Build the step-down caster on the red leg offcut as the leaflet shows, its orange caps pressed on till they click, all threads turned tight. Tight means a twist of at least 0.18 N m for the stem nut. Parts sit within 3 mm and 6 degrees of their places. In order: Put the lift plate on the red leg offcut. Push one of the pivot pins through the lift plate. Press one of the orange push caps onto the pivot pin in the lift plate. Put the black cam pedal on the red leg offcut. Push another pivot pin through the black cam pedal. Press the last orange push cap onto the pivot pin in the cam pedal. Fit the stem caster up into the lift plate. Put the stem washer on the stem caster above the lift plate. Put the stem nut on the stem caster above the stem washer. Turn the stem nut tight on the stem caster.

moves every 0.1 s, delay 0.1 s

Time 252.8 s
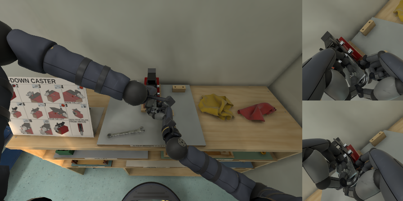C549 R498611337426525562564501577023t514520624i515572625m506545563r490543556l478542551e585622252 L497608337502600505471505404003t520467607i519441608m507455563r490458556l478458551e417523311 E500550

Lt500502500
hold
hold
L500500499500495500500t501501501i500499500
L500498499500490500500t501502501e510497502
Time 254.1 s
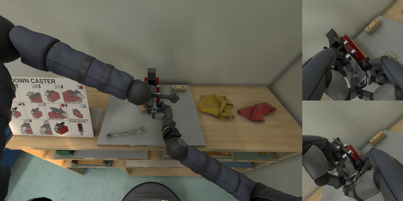C549 R498611337425525562564501577024t515520624i515571625m506545563r490543556l478542551e585622251 L497606337501600505481505402006t518468607i518438608m507456571r490460562l479461556e419522311 E500550

L500500499500488500500r500500502l500500502
L501501500500491500500m500500501
L501501500500496500500
L500502499i500501500
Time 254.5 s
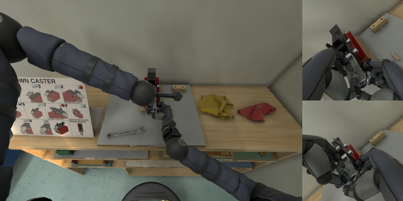C549 R498611337425525562564501577024t515520624i515571625m506545563r490543556l478542551e585622251 L497606337501600505492505400005t518468607i518438608m506456574r490460566l479461559e422523312 E500550

L499503499
hold
L500502500
hold
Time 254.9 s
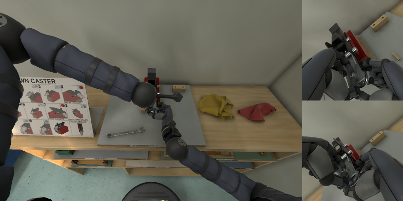C549 R498611337425525562564501577024t515520624i515571625m506545563r490543556l478542551e585622251 L497607337501600505493505400005t517468607i518438608m506456574r490460566l479461559e423523313 E500550

hold
hold
Li500505500
hold
Li501506500
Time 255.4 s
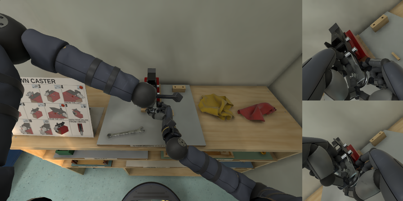C549 R498611337425525562564501577024t515520624i515571625m506545563r490543556l478542551e585622251 L497608337501600505493505400004t517468607i518441608m506456574r490460566l479461559e423524313 E500550

Lt501496498i501503498
Lt501488494i502509493m500500498r500500498l500499498
Lt502481489i503516488m500500497r500500497l501500497
Lt502479488i504518487m500500497r500500497l501499497
Li504519487m500500497r500500497l501499498
